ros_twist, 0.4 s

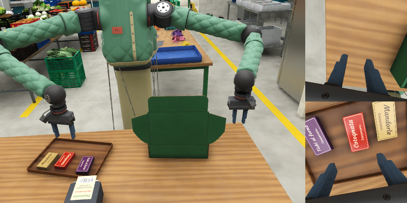R 726 -270 137, 6 -1 -100, -23 -97 0, 74. L 702 550 146, 0 0 -100, -10 -99 0, 32. Base. Camera 1619 162 778, -88 -1 -48, 2 100 -6

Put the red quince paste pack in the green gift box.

right_twist: {linear: {x: 0.006, y: -0.021, z: -0.001}, angular: {x: 0.01, y: 0.00, z: -0.01}}
right_gripper: {position: 0.074}
left_twist: {linear: {x: 0.001, y: 0.001, z: -0.001}, angular: {x: 0.00, y: 0.00, z: 0.00}}
left_gripper: {position: 0.032}
cmd_vel: {linear: {x: 0.000, y: 0.000}, angular: {z: 0.000}}
